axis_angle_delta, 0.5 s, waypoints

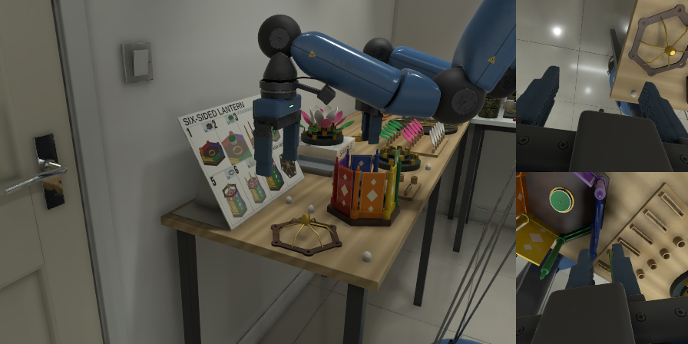R 433 -23 184, 0 0 -100, 75 -66 0, 24. L 483 418 235, 0 0 -100, 0 -100 0, 94. Base. Camera 126 1092 489, 48 -81 -34, -86 -51 0

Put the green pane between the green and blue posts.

right position: -4.8 -7.8 -1.3; rotation: 0.00 -0.01 1.00 32.7
left position: 0.0 0.0 0.0
base: 0.0 0.0 0.0
